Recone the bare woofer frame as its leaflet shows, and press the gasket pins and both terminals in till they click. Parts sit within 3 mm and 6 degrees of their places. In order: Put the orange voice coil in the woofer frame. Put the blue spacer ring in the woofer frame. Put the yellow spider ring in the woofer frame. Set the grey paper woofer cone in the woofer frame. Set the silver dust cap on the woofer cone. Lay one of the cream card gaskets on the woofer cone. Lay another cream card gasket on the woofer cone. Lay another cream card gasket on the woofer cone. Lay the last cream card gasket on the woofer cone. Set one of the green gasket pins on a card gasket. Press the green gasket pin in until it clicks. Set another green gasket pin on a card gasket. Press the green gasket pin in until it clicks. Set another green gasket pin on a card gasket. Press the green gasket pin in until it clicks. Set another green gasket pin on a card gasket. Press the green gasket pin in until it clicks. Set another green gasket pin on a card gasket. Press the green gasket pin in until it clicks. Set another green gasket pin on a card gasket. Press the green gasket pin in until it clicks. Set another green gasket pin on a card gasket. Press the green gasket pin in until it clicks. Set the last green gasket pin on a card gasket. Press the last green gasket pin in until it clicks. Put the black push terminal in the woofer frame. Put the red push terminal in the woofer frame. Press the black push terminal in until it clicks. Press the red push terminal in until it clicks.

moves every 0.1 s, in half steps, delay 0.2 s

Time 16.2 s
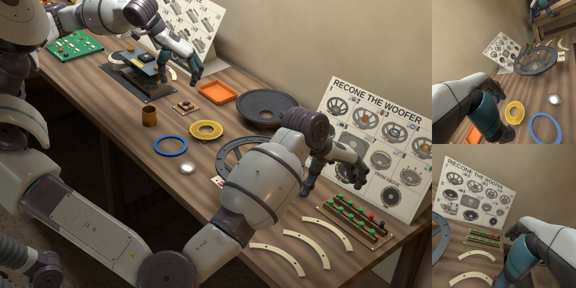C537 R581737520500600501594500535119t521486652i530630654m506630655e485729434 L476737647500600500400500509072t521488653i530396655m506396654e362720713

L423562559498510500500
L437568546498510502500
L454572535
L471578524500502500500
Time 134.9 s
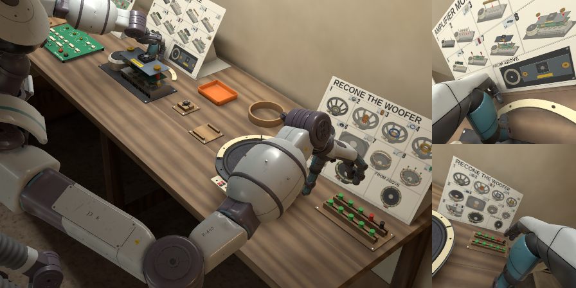C537 R583742528500600500592500540119t521486652i533629654m509630654e487721435 L448793770500600500464500407016t524467633i526416635m508446593e333702714

L500512500
L500500500
hold
hold
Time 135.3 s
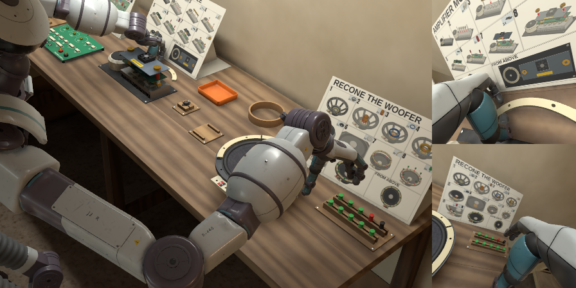C537 R583742528500600500592500540119t521486652i533629654m509630654e488721435 L448794771500600500464500407015t524467633i526417635m508446593e333702714

hold
Li499500500
hold
Rt500506501i500496501m500499500 Lt500499500i500501500
Rt500510501i500493501m500495500 Lt500496500i500504500
Rt500512501i500490501m500492500 Lt500495500i501505500
Rt500511500i500490500m500490500 Li501505500
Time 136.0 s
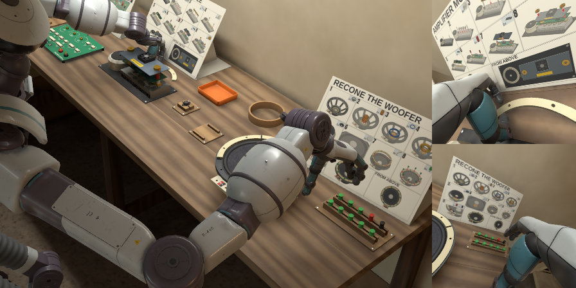C537 R583742528500600500592500540118t522490652i533627654m509629654e487721435 L448794770500600500464500407015t524466633i526417635m508446593e333702714

Rt500511500i500490500m500489500 Li501505500
Rt500511500i501490500m500489500 Li500505500
Rt500511500i501490500m500489500 Lt500499500i500505500
Rt500511500i500489500m500489500 Lt500498500i500505500
